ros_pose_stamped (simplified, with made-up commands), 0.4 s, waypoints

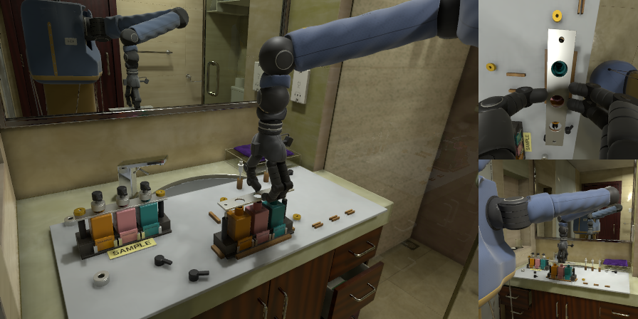R 684 -336 954, 0 0 -100, -99 15 0, 32, tips 0 -28 159, 15 26 160, -15 25 160. Base. Camera 192 242 1348, 67 -65 -37, -68 -73 6
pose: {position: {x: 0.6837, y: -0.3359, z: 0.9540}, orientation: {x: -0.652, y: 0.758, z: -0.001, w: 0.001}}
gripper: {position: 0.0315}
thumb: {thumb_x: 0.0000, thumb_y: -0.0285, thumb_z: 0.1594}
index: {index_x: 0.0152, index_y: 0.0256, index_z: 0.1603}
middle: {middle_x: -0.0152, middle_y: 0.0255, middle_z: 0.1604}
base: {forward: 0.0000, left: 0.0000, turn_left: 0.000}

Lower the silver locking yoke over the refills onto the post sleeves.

pose: {position: {x: 0.6851, y: -0.3365, z: 0.9454}, orientation: {x: -0.656, y: 0.755, z: 0.000, w: 0.005}}
gripper: {position: 0.0170}
thumb: {thumb_x: 0.0000, thumb_y: -0.0125, thumb_z: 0.1505}
index: {index_x: 0.0152, index_y: 0.0126, index_z: 0.1543}
middle: {middle_x: -0.0152, middle_y: 0.0125, middle_z: 0.1544}
